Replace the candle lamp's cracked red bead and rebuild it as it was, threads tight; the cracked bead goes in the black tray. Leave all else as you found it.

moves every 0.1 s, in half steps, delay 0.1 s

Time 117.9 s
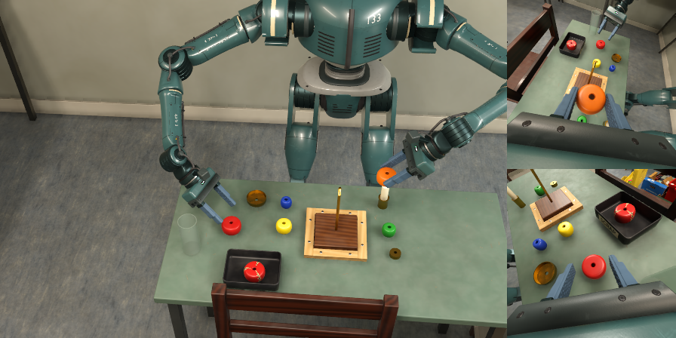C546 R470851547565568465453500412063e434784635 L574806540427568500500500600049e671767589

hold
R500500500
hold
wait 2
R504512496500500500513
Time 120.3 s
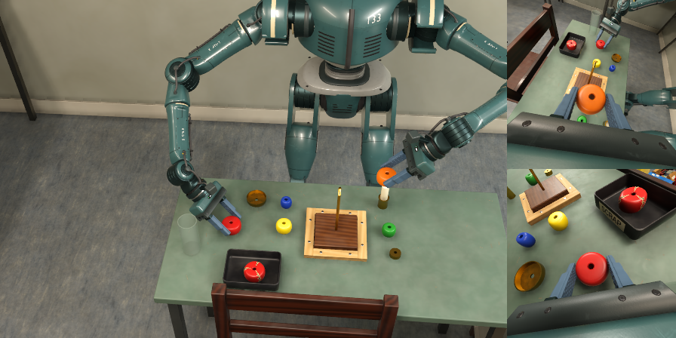C546 R474859545565568466453500412055e438788631 L574806540427568500500500600049e671767589

R506428499500498500500
R512408501500496500500
R524394499500494500500
R534390498500492500500
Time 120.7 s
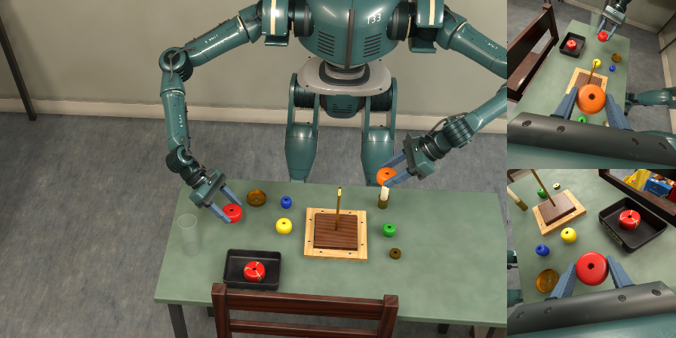C546 R477841545565568467455500410055e434780634 L574806540427568500500500600049e671767589

R546392497500490500500
R558398498500488498500
R572408496500488498500
R584418495500490500500
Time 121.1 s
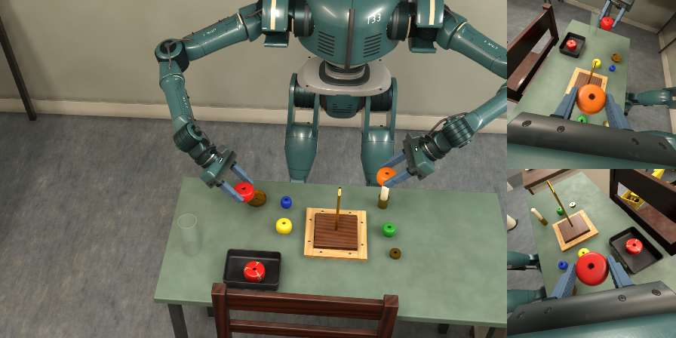C546 R488819544568568472463500407055e433774632 L574806540427568500500500600049e671767589

R596434495500490500500e513482458
R606448494500488500500
R612464494500488498500
R616478493500490498500
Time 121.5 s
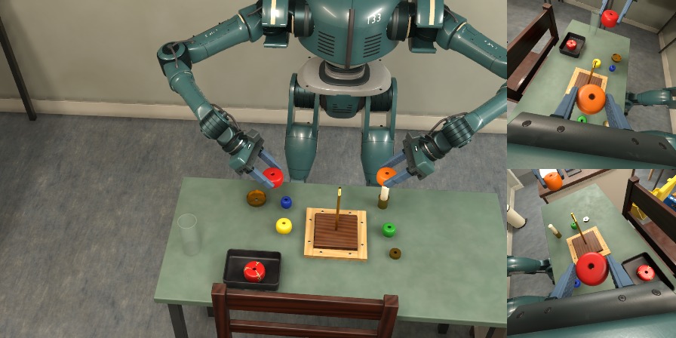C546 R507808543569568478469500405055e435771624 L574806540427568500500500600049e671767589

R612490494500492500500
R606498492498492500500 L500500500500500502500
R582506491
R553508492
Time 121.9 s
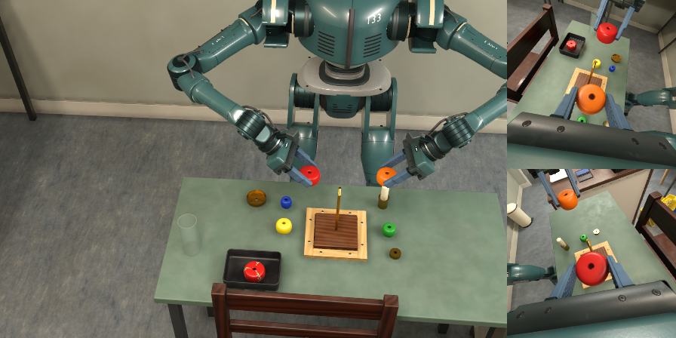C546 R531807542571568482476500403055e444772611 L574806540426568500500500600049e671767589

R526504495
hold
R500500500
hold
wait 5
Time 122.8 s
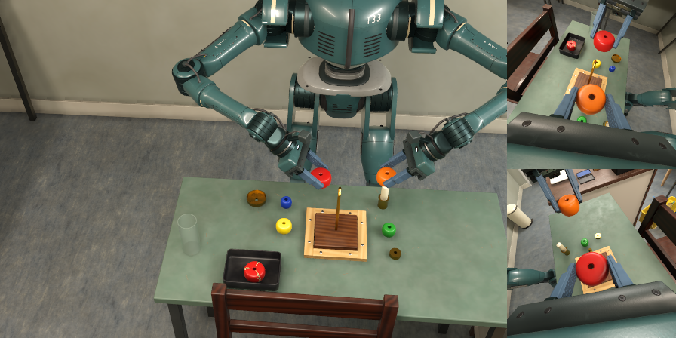C546 R536808541571568482475499403055e447773607 L574806540426568500500500600049e671767589

R518502496
R537502492e521494475
R553502488
R555502486
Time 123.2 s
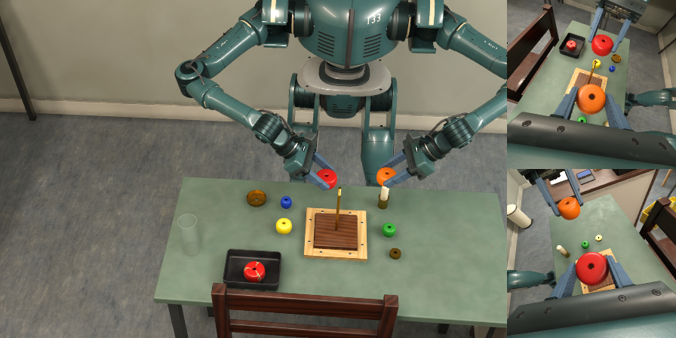C546 R543808539571568482475500403055e451773603 L574806540426568500500500600049e671767589

R541508491
R524512495
R510516497
R502514498
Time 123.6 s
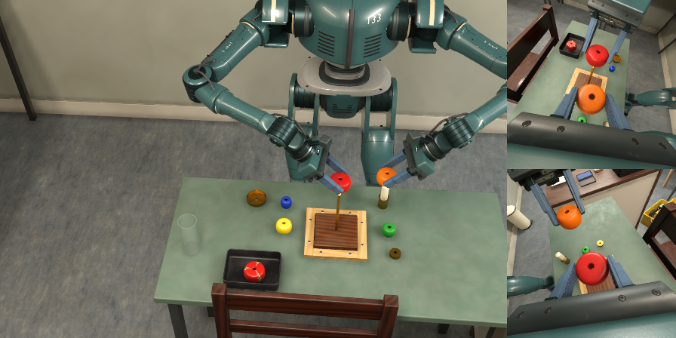C546 R549810538571568482475500403055e455774600 L574806540426568500500500600049e671767589

R500508500
hold
hold
hold
R500510500
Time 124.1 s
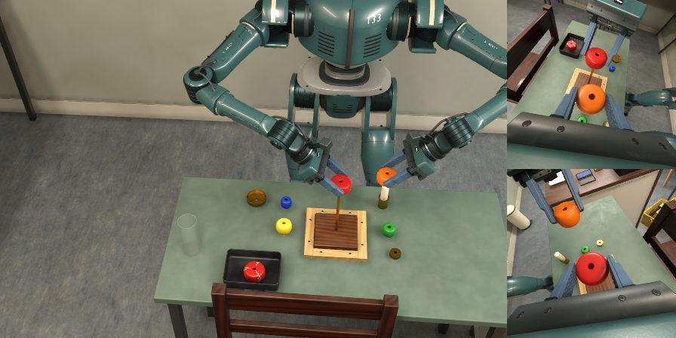C546 R549811538571568482475499403055e455775600 L574806540426568500500500600049e671767589

R500520500
R500526502
R500522500
R500518500
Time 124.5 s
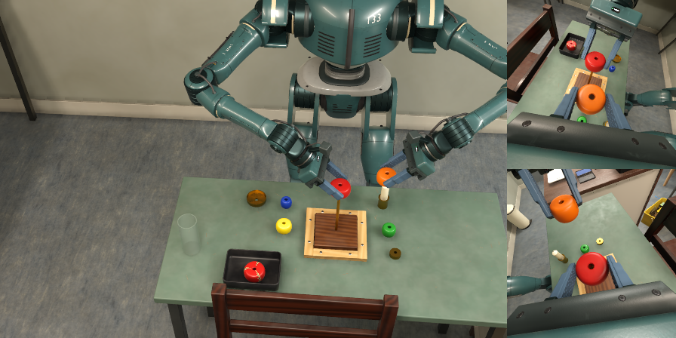C546 R549816538571568482475500403055e456777600 L574806540426568500500500600049e671767589

R500512500
R500506500
R500504500
hold
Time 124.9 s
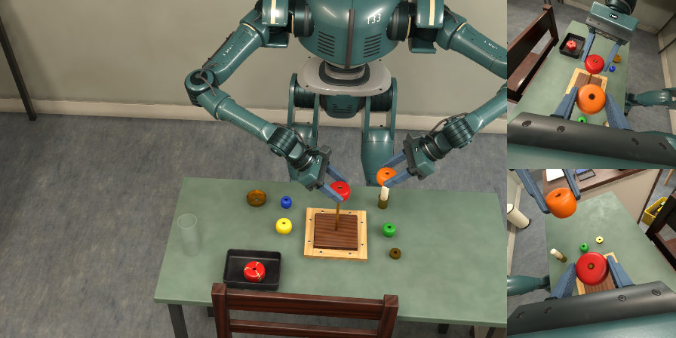C546 R549818538571568482475499403055e456778600 L574806540426568500500500600049e671767589

R500502500
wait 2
R500500500
hold
R500504500
R500518500
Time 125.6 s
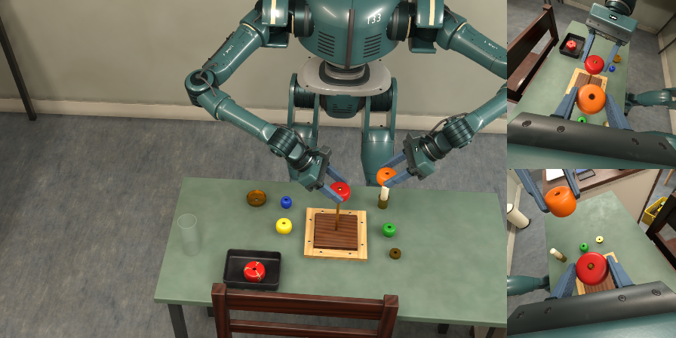C546 R549818538571568482475499403055e456778600 L574806540426568500500500600049e671767589

R500536500
R500554500
R500564500
R500570500
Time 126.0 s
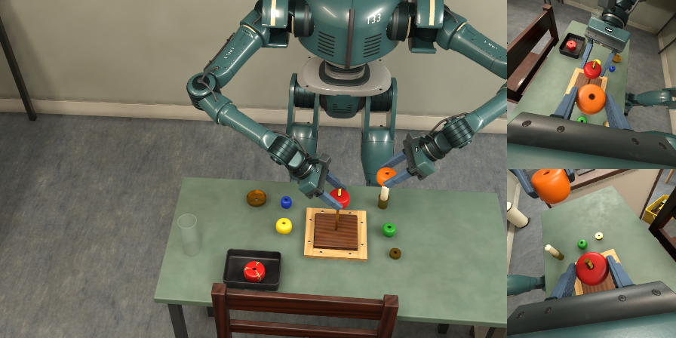C546 R549829538571568482475500403055e457783601 L574806540426568500500500600049e671767589

R500570500
R500570500
R498568500
R498566500
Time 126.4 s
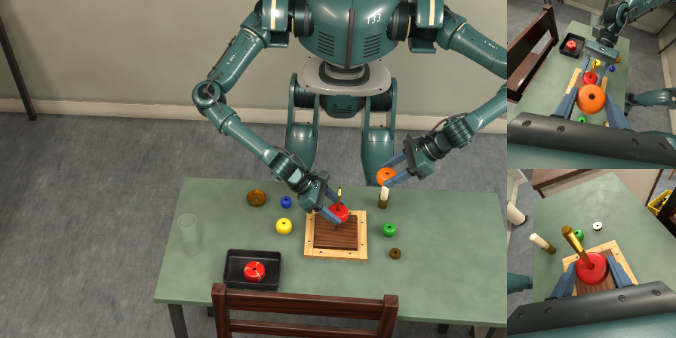C546 R549844537571568482475500403055e460791602 L574806540426568500500500600049e671767589

R500560500
R500546500
R500530500
R500514500
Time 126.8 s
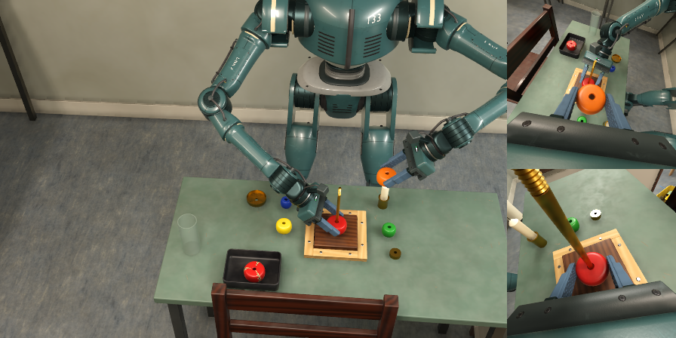C546 R549854537571568481475499403055e463796603 L574806540426568500500500600049e671767589

hold
hold
R500504500500500500516
hold
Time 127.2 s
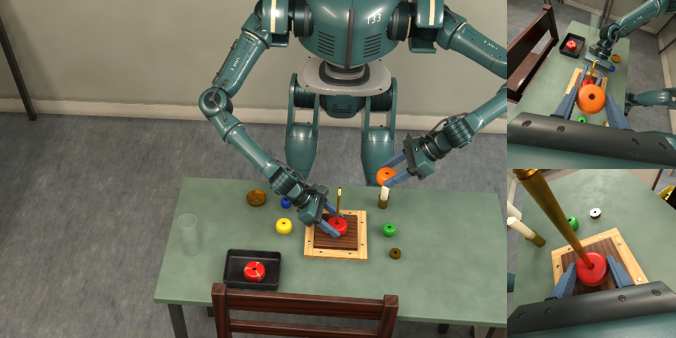C546 R549854537571568481475499403055e464796603 L574806540426568500500500600049e671767589

hold
hold
R496496502 L498500500
R481492506 L482502500
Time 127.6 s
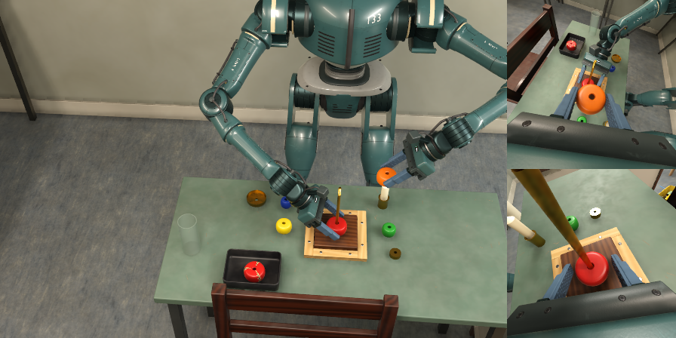C546 R549855537571568481475499403071e464796603 L574806540426568500500500600049e671767589

R463484508 L464504500
R445476512 L442506500
R431470516e449472528 L432508500
R418472519500502500500e442470539 L438508501
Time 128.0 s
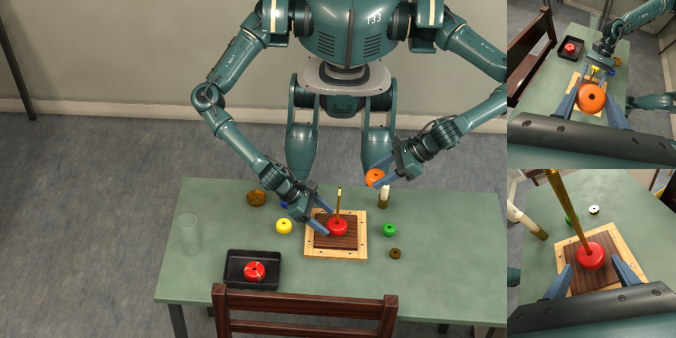C546 R538850540571568481475499403071e455793608 L563808540426568501501500600049e664768584

R407478518502506500500 L456508501
R399486517502510500500 L478506500
R397492517500510500500
R411500514500510500500 L500500500
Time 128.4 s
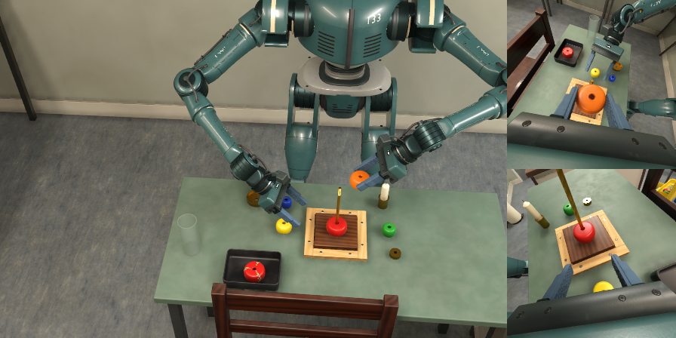C546 R517847544570568477469500405071e443788620 L557809540426568500501500600049e660769581

R433506509500508500500
R462520504500506500500
R484528500
R498522498
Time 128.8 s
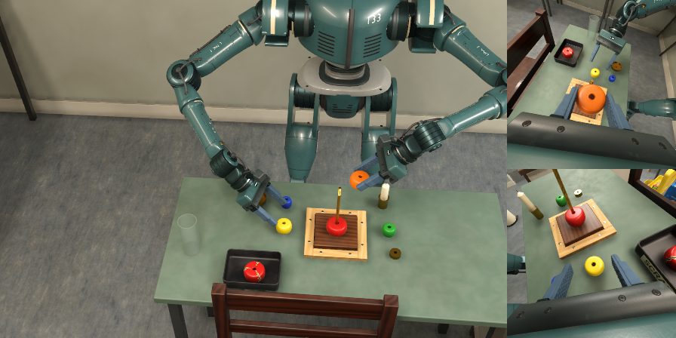C546 R507850545569568474465500406071e440788625 L557809540426568500500500600049e660769581

hold
hold
hold
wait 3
L482500500
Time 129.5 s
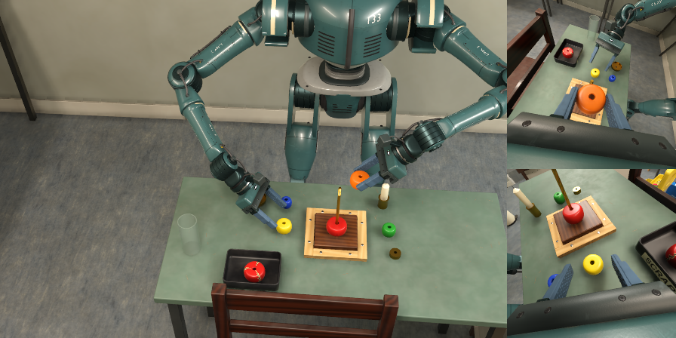C546 R507851545569568474465500406071e441789624 L557809540426568500500500600049e660769581

L462502500
L448502500
L446504500
L460508498
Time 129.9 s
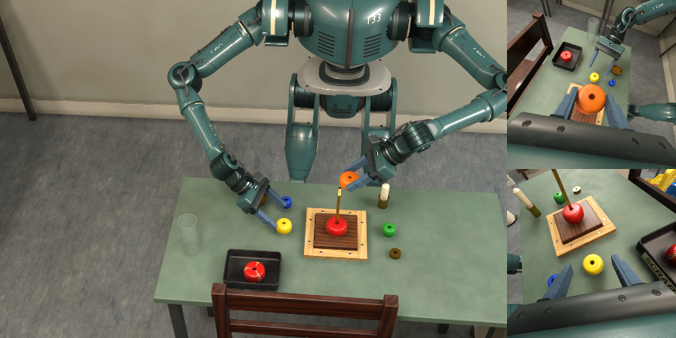C546 R507851545569568474465500406071e441789624 L549809540426568501501500600049e655769578

L476514499
L490516501
L498514500
L500508500
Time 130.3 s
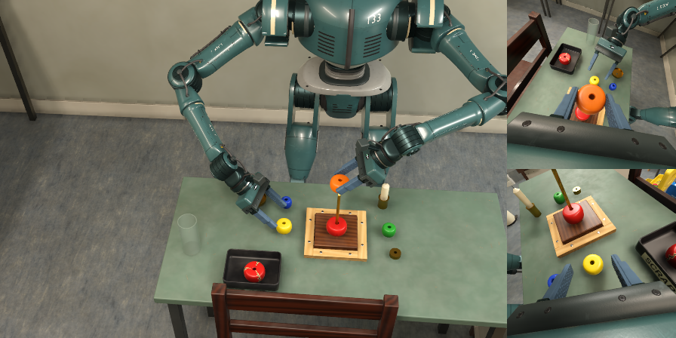C546 R507851545569568474465500406071e441789624 L544812540426568500500500600049e650770576

hold
hold
hold
L500510500
L500520500
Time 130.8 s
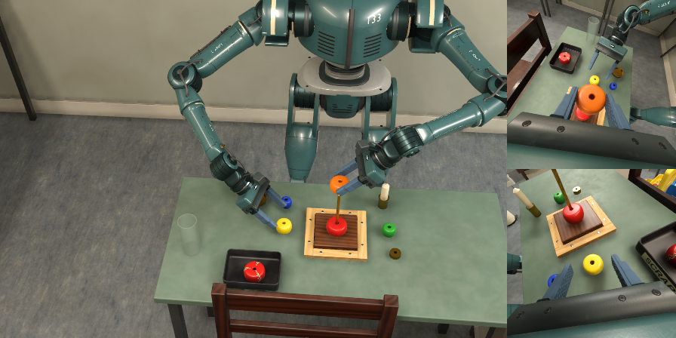C546 R507851545569568474465500406071e441789624 L545813540426568500500500600049e650771576

L500524500
L500522500
L500518500
L500514500
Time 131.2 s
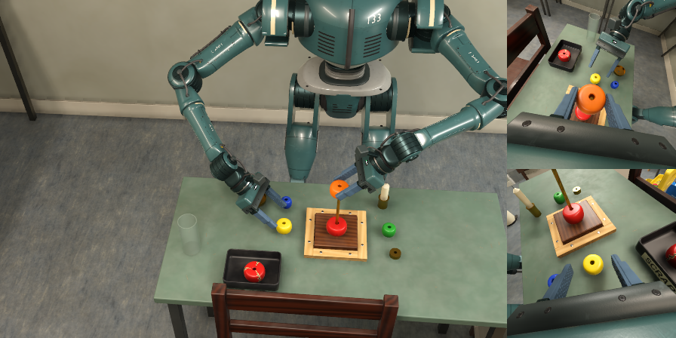C546 R507851545569568474465500406071e441789624 L545818540426568500501500600049e650773576

L500508500
L500504500
L500506500500500498500
L500508500
hold
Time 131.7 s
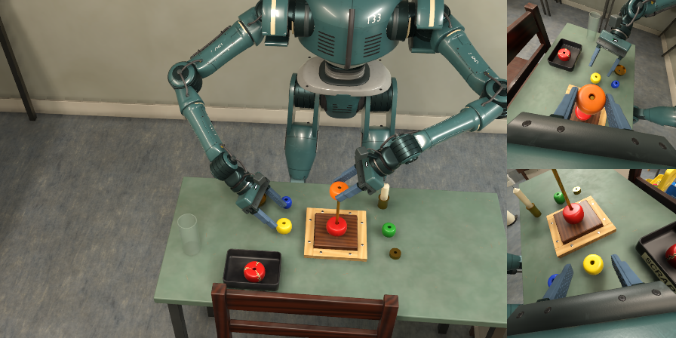C546 R507851545569568474465499406071e441789624 L545819540426568500500500600049e650774576

hold
L502504500
R500500500 L502502502
L504502502
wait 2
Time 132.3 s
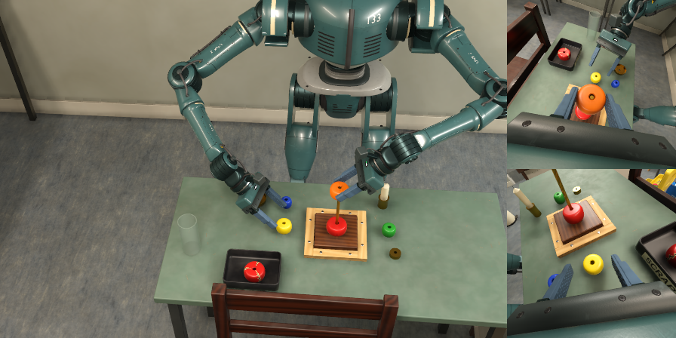C546 R507851545569568474465500406071e441789624 L545819540427568500501500600049e650774576

L502500502
L502502500
L500504500
L500504500
hold
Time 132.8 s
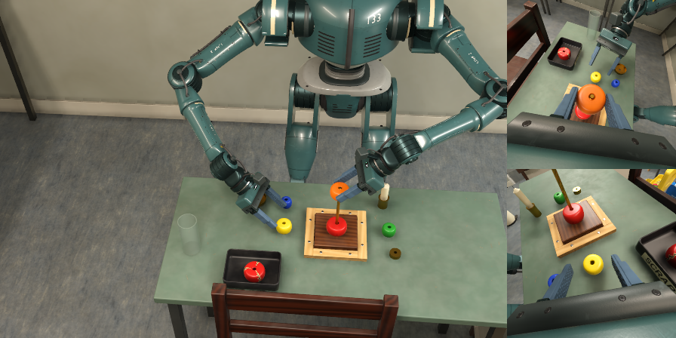C546 R507851545569568474465500406071e441789624 L545820540427568500500500600049e650774576

hold
R500500500500500500493 L500518500
L500538500
L500556500e494522503
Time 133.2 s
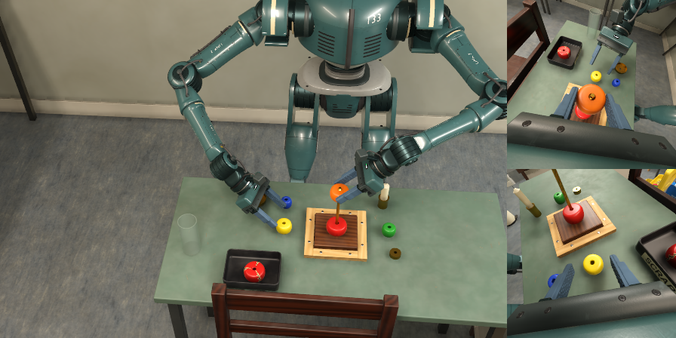C546 R507851545569568474465499406064e441789624 L545822540427568500501500600049e650774576

R502502500 L500564500e492524503
R506512497 L500568500
R512524497 L502570500
R515534494 L502568500
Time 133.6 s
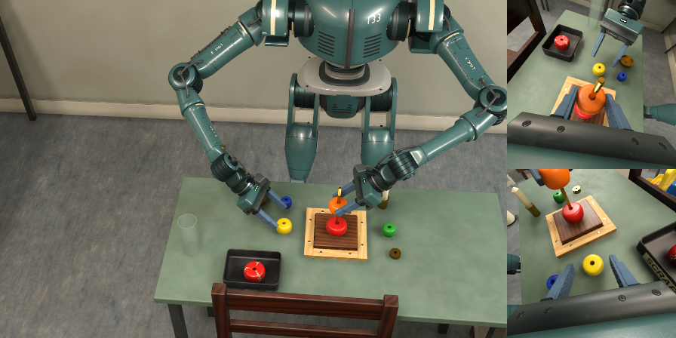C546 R508853545569568474465500406064e442790624 L545838540427568500501500600049e647782578

R517538494 L500562500
R515532494 L500546500
R512524497 L500528500
R506512497 L502512500
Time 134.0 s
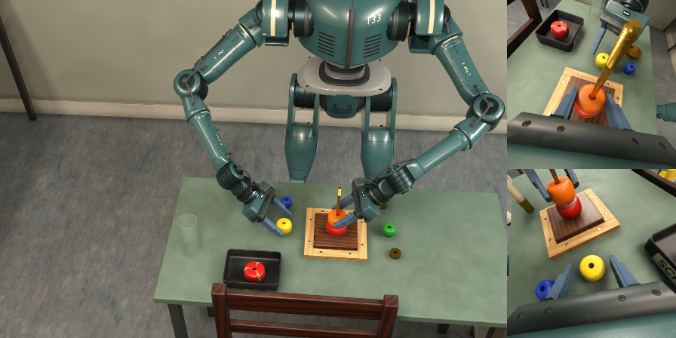C546 R511860544569568474465500406064e445794622 L545847540427568500500500600049e646788579

L500504500
hold
hold
L500500500
R500500500
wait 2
R500500500500500500471 L500500500500500500516
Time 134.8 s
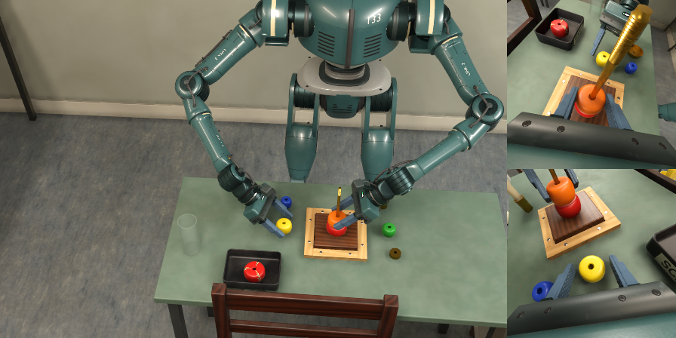C546 R512861543569568474465499406064e446795621 L545848540427568500500500600049e645788579

hold
hold
hold
hold
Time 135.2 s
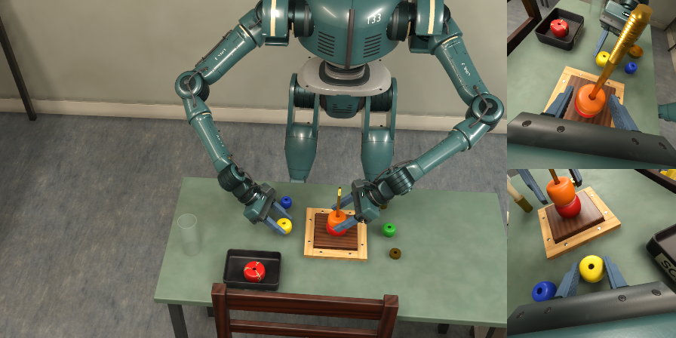C546 R512861543569568474465500406043e446795621 L545848540427568500500500600065e645788579

hold
R500492500 L508498499
R500472500 L524490499
R500444500 L546482501
R504414500500498500500 L564472501
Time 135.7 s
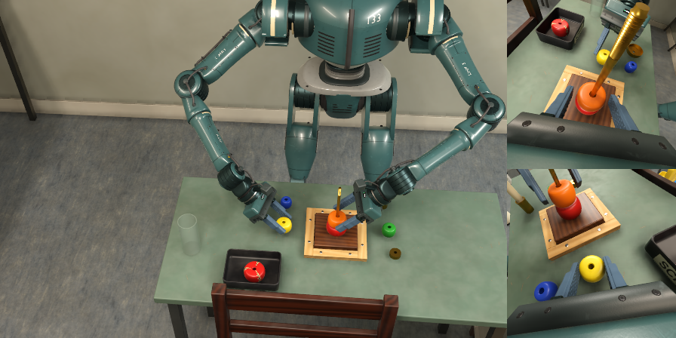C546 R512858543569568474465499406043e445793621 L547847540427568500500500600065e647788579

R506394499500496500500 L581470501500498500500
R510382499500494500500 L595476502500496500500
R512378499502494500500 L603486505500492500500
R512376499502492500500 L605496506500490502500
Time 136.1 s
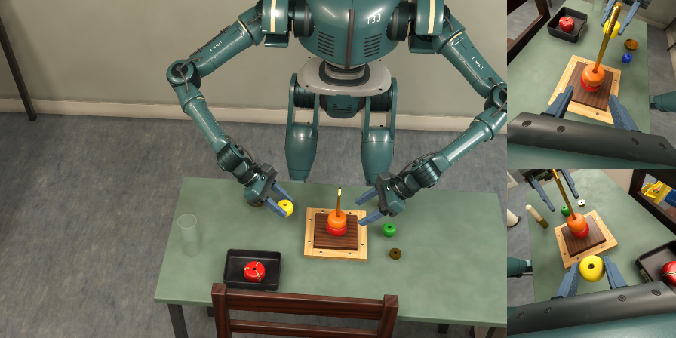C546 R513834543569568476467499405043e439781621 L567841540427568498498501600065e665783588

R520384498500492500500 L595510506500490502500
R534398496500494500500e503458475 L579532503500490500500
R556424494500494500500e516468462 L553548502502492500500
R582454491500492500500 L524554499502494500500
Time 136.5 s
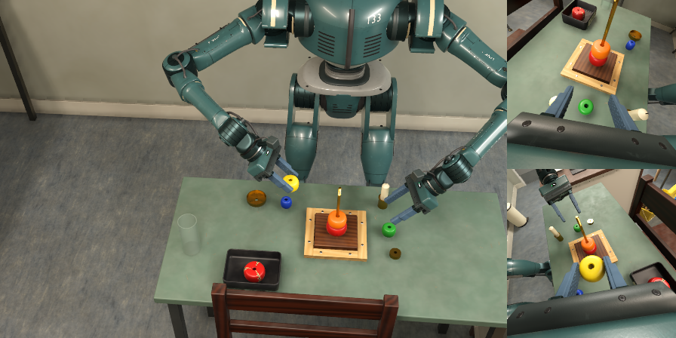C546 R519810543570568479472500404043e440773616 L585845541427568492490501600065e674784598

R591484490 L506542497
R575502488500498498500 L498522500
R549508491 L498506500
R522506496
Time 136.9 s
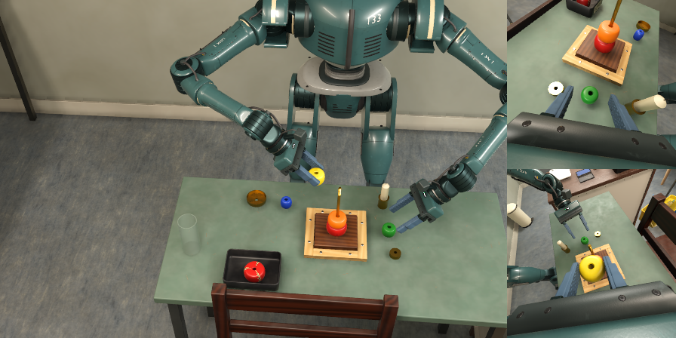C546 R536807541571568482475500403043e448774607 L587852541427568491488500599065e673786598

R506502499
hold
hold
hold
R500500500
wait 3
R518500496
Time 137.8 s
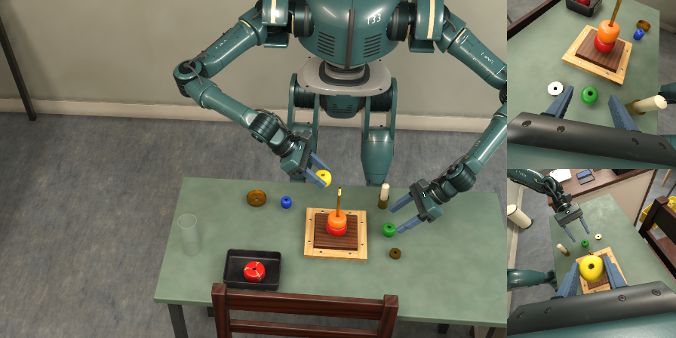C546 R537808540571568482475500403043e448774606 L587852541427568491488500599065e673786598

R535502492
R547504489
R547504487
R535508490
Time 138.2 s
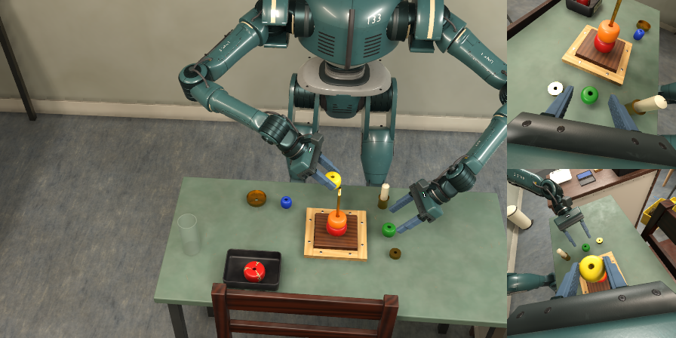C546 R545808539571568482475500403043e452775603 L587853541427568491488500599065e673786598

R521512494
R508514499
R502514500
hold
